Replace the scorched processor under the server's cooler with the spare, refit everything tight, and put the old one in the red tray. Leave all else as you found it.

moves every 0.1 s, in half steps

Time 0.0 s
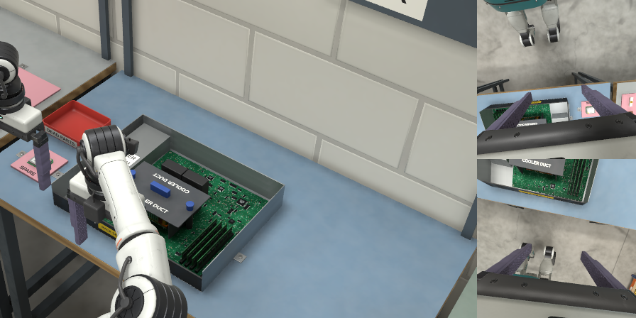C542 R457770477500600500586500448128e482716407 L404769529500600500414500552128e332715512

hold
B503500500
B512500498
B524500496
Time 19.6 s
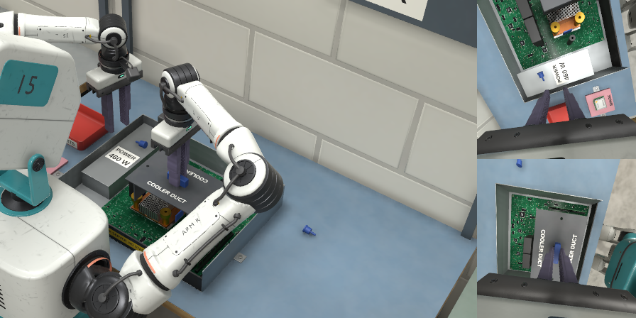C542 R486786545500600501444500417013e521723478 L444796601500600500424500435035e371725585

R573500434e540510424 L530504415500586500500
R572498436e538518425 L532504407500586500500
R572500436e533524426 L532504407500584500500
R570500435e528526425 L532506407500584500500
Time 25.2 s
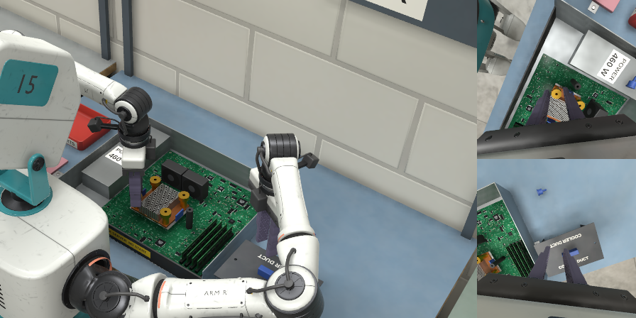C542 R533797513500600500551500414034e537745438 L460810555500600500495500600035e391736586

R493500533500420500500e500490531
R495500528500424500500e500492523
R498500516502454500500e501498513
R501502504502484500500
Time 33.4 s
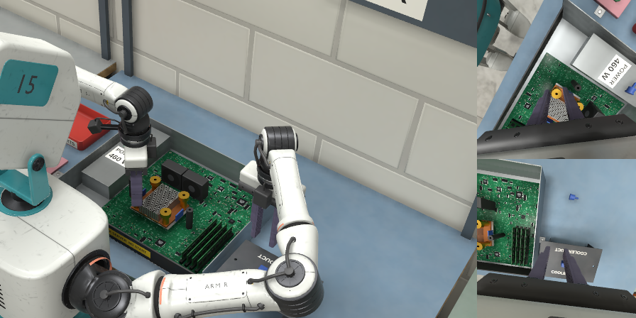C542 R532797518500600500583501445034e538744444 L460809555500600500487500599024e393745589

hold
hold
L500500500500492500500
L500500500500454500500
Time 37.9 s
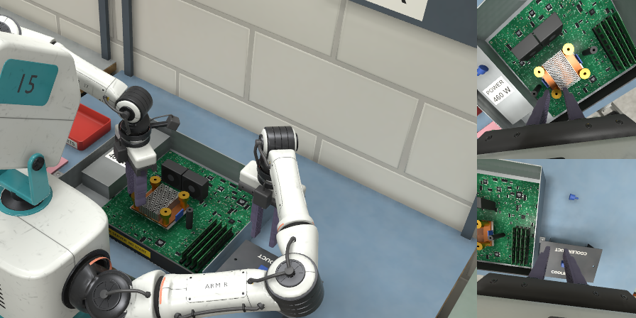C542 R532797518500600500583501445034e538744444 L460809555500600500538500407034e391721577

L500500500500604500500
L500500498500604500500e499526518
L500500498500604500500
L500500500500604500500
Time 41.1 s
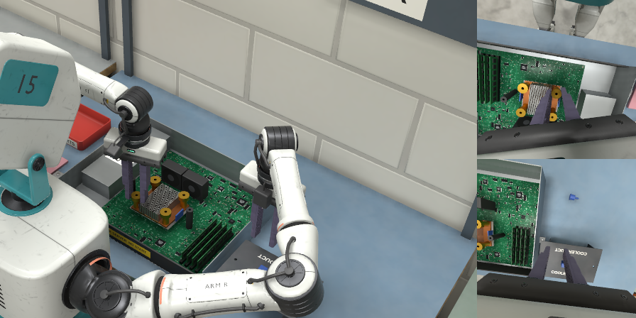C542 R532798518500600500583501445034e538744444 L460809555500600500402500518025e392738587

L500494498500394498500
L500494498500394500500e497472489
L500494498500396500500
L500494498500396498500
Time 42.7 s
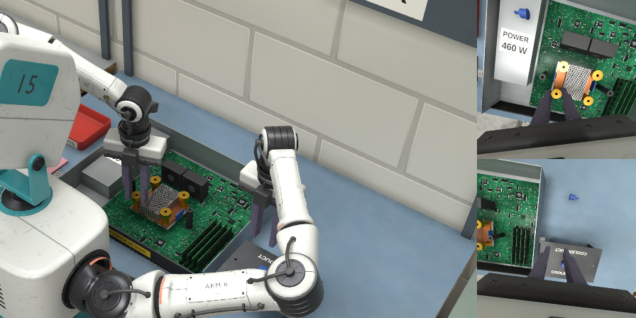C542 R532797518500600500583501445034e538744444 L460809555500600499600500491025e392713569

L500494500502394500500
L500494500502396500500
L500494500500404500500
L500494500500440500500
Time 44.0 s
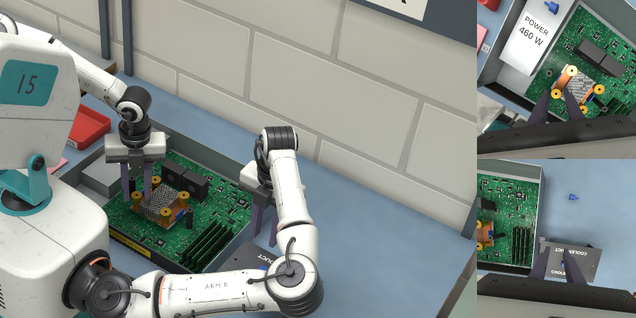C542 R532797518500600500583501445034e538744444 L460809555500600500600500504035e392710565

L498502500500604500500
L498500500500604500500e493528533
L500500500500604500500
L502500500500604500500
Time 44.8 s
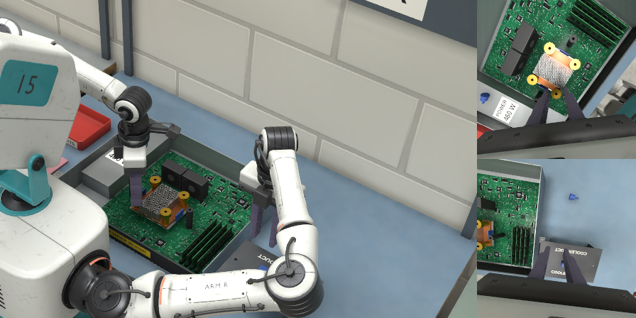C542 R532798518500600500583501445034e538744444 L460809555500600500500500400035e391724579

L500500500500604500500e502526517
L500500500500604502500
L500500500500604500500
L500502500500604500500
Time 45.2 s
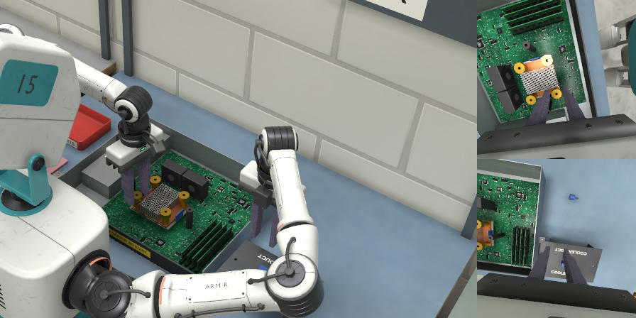C542 R532797518500600500583501445034e538744444 L460809555500600500428500431035e391731583

L500500500500604500500e503522511
L500500500500604500500
L500500500500604500500
L500500498500606500500
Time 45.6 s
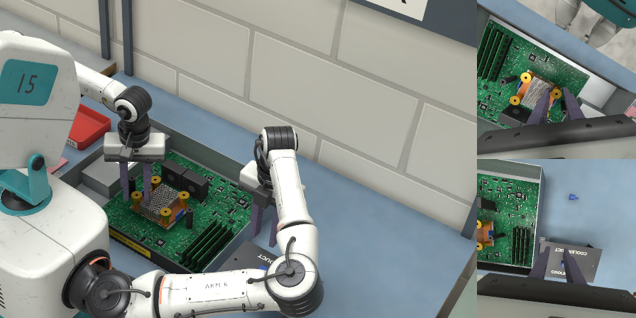C542 R532797518500600500583501445034e538744444 L460809555500600500400500504035e391737586

L500500500502606500500e505518505
L500500500502604500500
L500500500500604500500
L500500500500604502500
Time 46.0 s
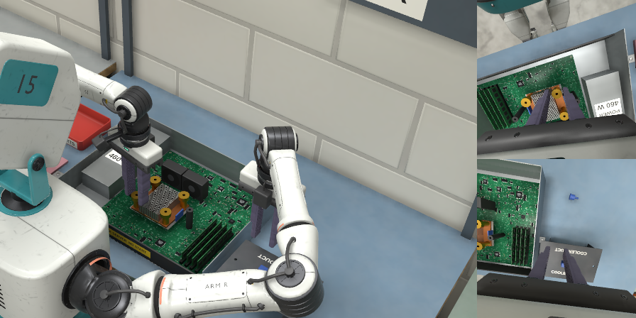C542 R532797518500600500583501445034e538744444 L460809555500600500434500575035e392742588

L500500500500604500500e505516503
L500500498500596500500
L500500500500560500500
hold
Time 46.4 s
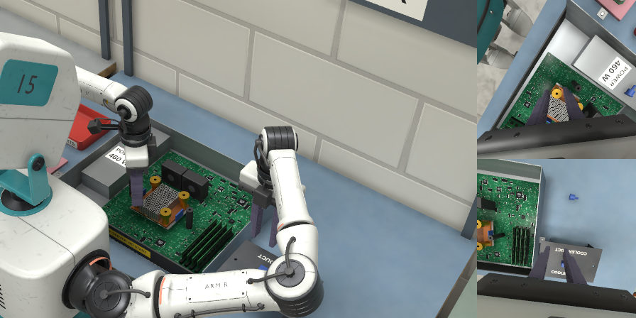C542 R532797518500600500583501445034e538744444 L460809555500600499485501599035e393745589

hold
L498502500502500500500
hold
L500500500500500500500
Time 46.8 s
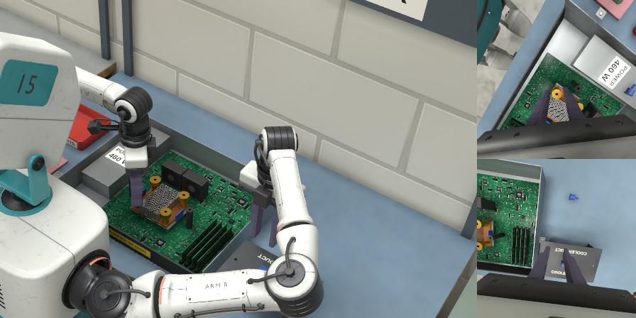C542 R532797518500600500583501445034e538744444 L460809555500600500485500599035e393745589

L500498500500500500465
L500500500
hold
hold
hold
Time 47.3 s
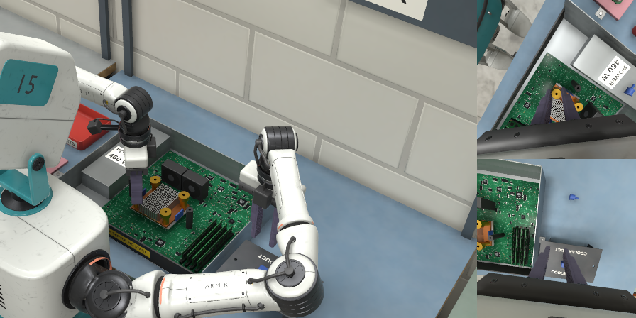C542 R532797518500600500583501445034e538744444 L460809555500600500485500599023e393745589

hold
L500500500498492500500
L500498500498454500500
L500498500500416500500
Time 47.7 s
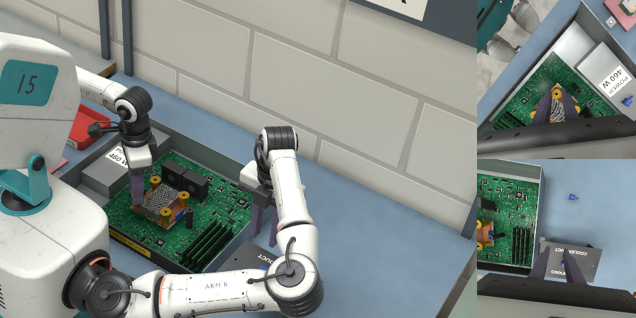C542 R532797518500600500583501445034e538744444 L460809555500600500461500592023e393744589

L500496498500400500500e496476493
L500496498500396500500
L500496498500396500500
L500496500500396500500e496474491
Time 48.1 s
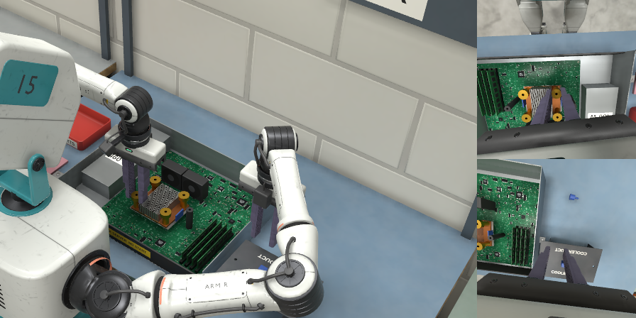C542 R532797518500600500583501445034e538744444 L460809555500600500407500537023e392740587

L500496500500394500500
L500496498500394500500
L500496498500396500500
L500496498500396500500e495470488
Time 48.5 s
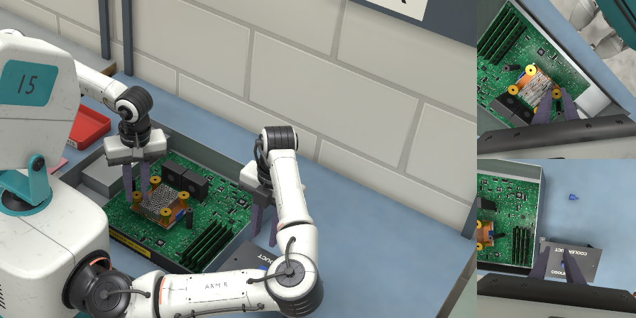C542 R532797518500600500583501445034e538744444 L460809555500600500409500458023e392735585

L500496498500396500500
L500496498500396498500
L500496498500396498500e496470484
L500496498500394500500
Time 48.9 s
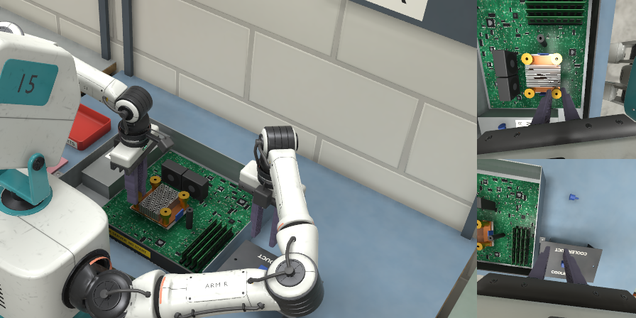C542 R532797518500600500583501445034e538744444 L460809555500600500467500406023e391728582

L500496498500394500500
L500496498500396500500e498468477
L500496498500396500500
L500496498500396500500
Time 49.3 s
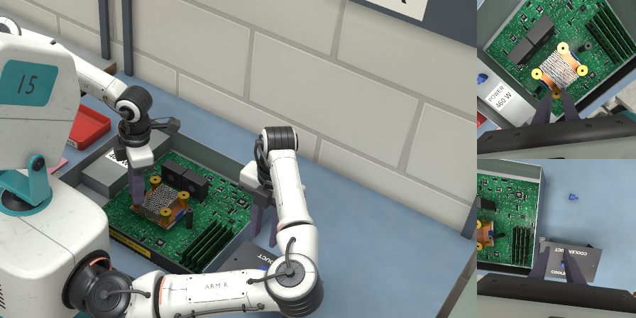C542 R532798518500600500583501444034e538744444 L460809555500600500546500411023e391722577

L500496498500396500500
L500494498500396500500e502464469
L500494498500396500500
L500494498500396500500
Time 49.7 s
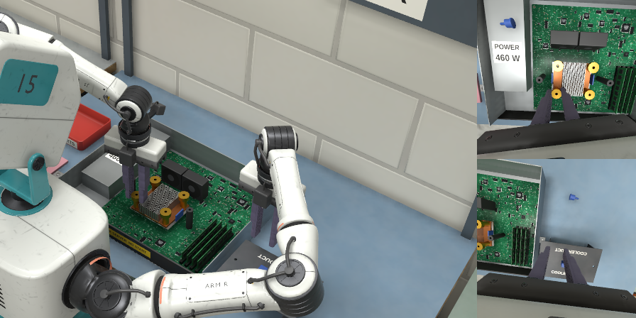C542 R532797518500600500583501445034e538744444 L460809555500600500596500471023e392715571

L500494498500396500500
L500494498500396500500
L500494498500394500500
L500494498500402500500e508470453
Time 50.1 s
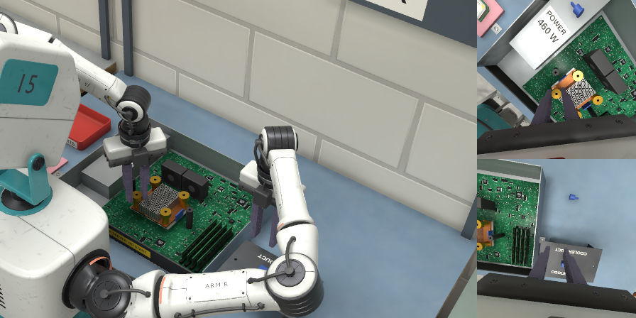C542 R532798518500600500583501445034e538744444 L460809555500600500587500549023e393709563

L500494498500440500500
hold
hold
hold
L500496500500502500511
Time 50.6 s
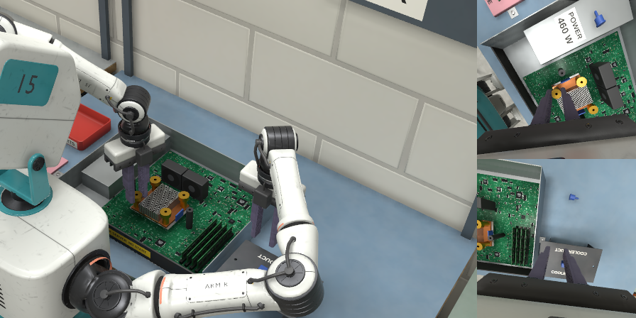C542 R532797518500600500583501445034e538744444 L460809555500600500578500563023e394706559

L500498500500508500500
L500498500500546500500
L500500500500586500500
L500502502500602500500
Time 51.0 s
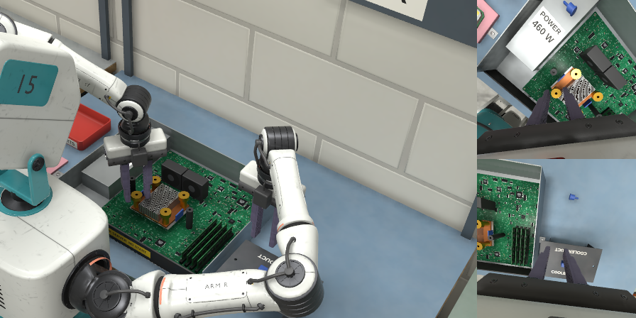C542 R532797518500600500583501445034e538744444 L460809555500600500597500524034e393709563

L498502500500604500500
L498500500500604500500
L500500500500604500500
L500500500500604500500
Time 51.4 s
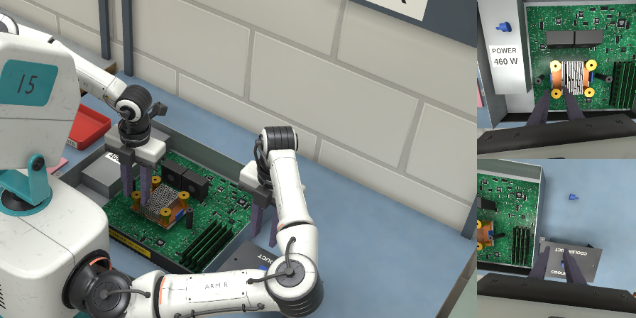C542 R532797518500600500583501445034e538744444 L460809555500600500584500446034e391716572

L500502500500604500500e498526524
L500502500500604500500
L500500500500604500500
L500500500500604500500
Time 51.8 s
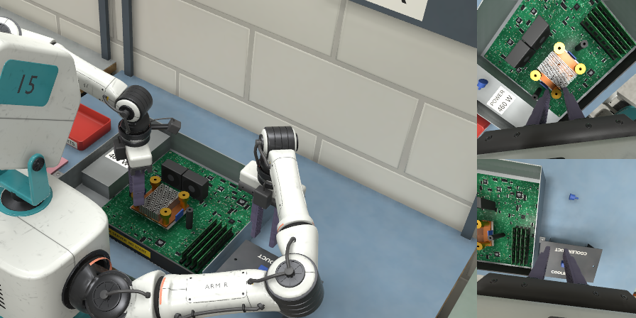C542 R532797518500600500583501445034e538744444 L460809555500600500520500402034e391723578

L500500500500604500500
L500500500500604500500e500524516
L500500500500604500500
L500500500500604500500
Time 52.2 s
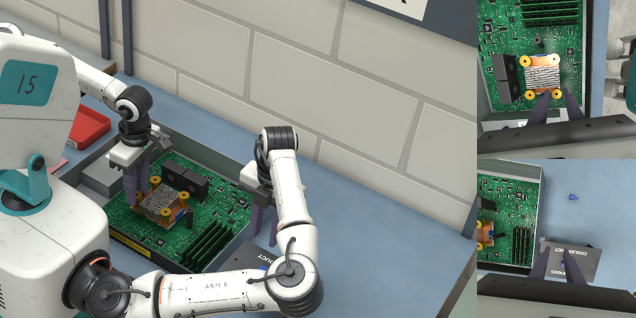C542 R532797518500600500583501445034e538744444 L460809555500600500443500418034e391729582

L500500500500604500500
L500500500500604500500e501522511
L500500500500606500500
L500500500500606500500
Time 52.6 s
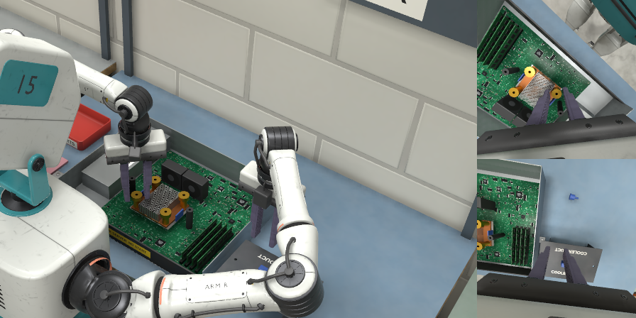C542 R532798518500600500583501445034e538744444 L460809555500600500401500484034e391735585

L500500500500604500500
L500500500500604500500e504520507
L500500500500604500500
L500500500500604500500
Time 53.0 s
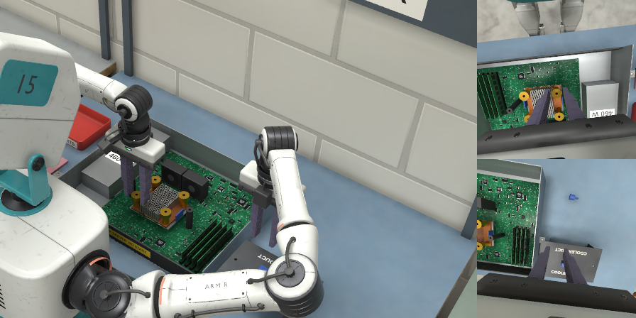C542 R532797518500600500583501445034e538744444 L460809555500600500420501560034e392740588

L500500500502604500500e503516505
L500500500502604500500
L500500498500598500500
L500502500500560500500
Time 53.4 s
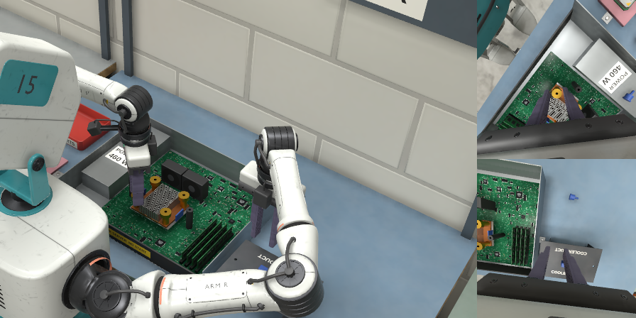C542 R532797518500600500583501445034e538744444 L460809555500600500481500598034e393745589

L500500502500520500500
hold
hold
L500500500500498500466
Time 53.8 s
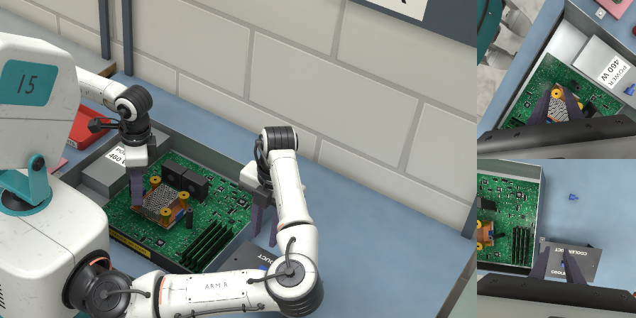C542 R532797518500600500583501445034e538744444 L460809555500600500485500599034e393746589

hold
hold
hold
L500500500500494500500
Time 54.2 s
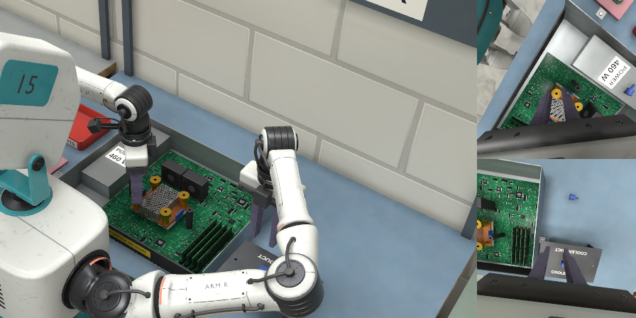C542 R532797518500600500583501445034e538744444 L460809555500600500484500599025e393745589

L500500500500456500500
L500498500500416500500e498478493
L500498500500398500500
L500496500500396500500
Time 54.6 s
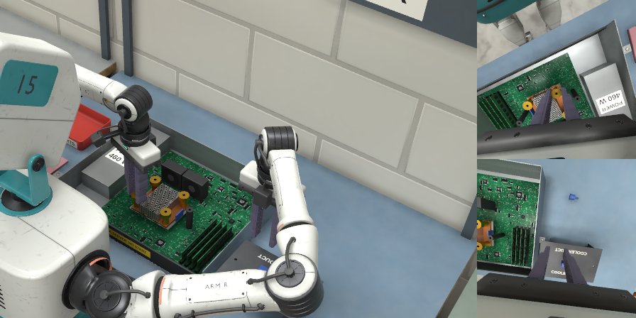C542 R532798518500600500583501445034e538744444 L460809555500600500429500570025e392742588

L500496500500396500500
L500496498500396500500e496472491
L500496498500396500500
L500496498500394500500
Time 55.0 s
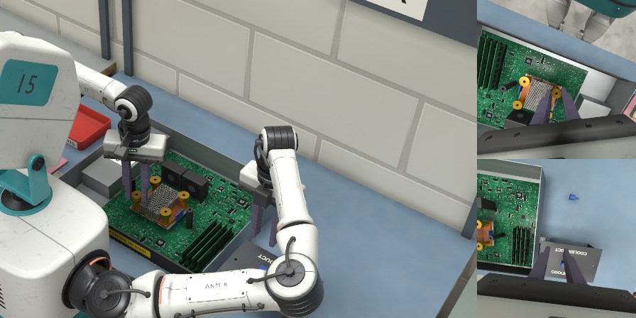C542 R532797518500600500583501445034e538744444 L460808555500600500400500497025e392737586

L500496498500394500500
L500496498500396500500e497472487
L500496498500396500500
L500496498500396500500
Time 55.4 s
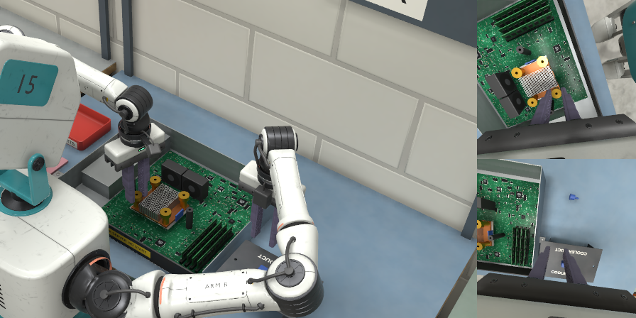C542 R532798518500600500583501445034e538744444 L460808555500600500433500426025e391732584

L502496499498396500500e496470484
L502496499500396498500
L502496499500396498500
L502496500500394500500
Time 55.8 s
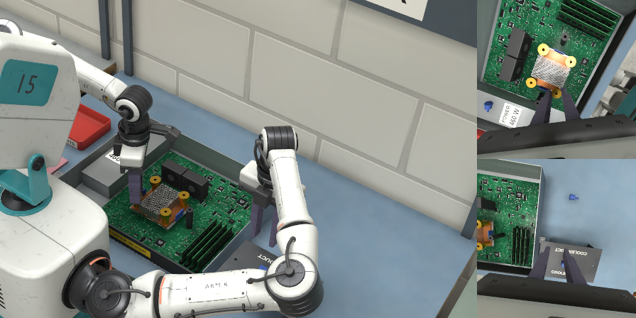C542 R532797518500600500583501445034e538744444 L460808555500600500507500400025e391726580

L502496500500394500500e498468477
L502496500500396498500
L502496500500396498500
L502496500500396498500
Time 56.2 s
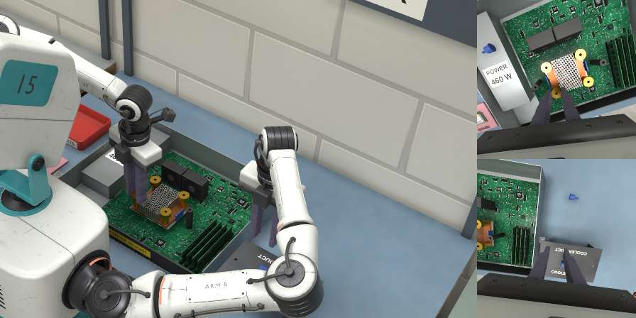C542 R532797518500600500583501445034e538744444 L460808555500600500577500436025e391719575

L502496500500396500500e503464466
L502494500500396500500
L500492500502394500500
L500492500502394500500
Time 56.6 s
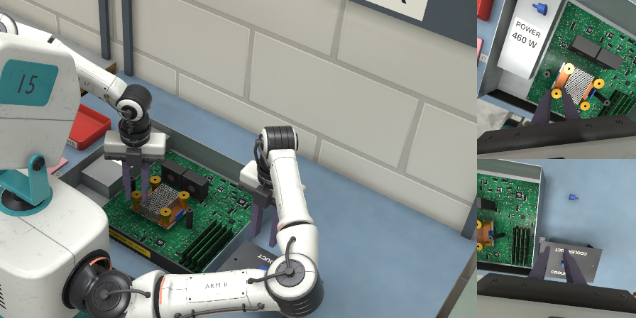C542 R532798518500600500583501445034e538744444 L460808555500600499599500511025e392712567

L500490500502396500500
L500490500502404500500
L500494500500440500500
hold
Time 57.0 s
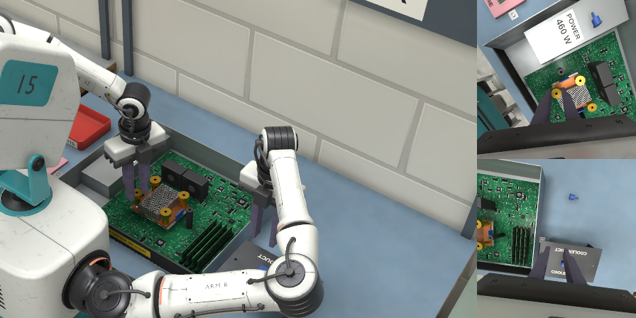C542 R532797518500600500583501445034e538744444 L460807555500600500578500563025e393706560

hold
hold
L498488500500516500500
L498474500500532500500
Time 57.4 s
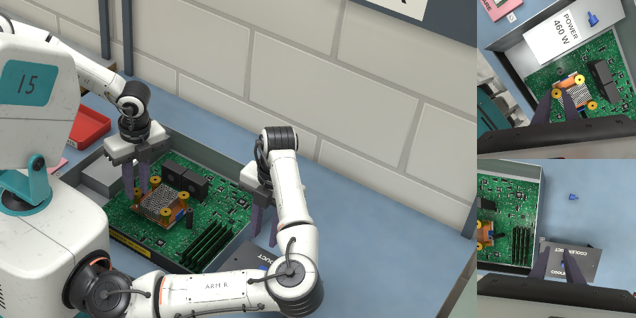C542 R532798518500600500583501445034e538744444 L460805555500600500583500556025e392707560

L500464500500536500500
L497462503500536500500
L480470522500538500500
L459480545500538500500
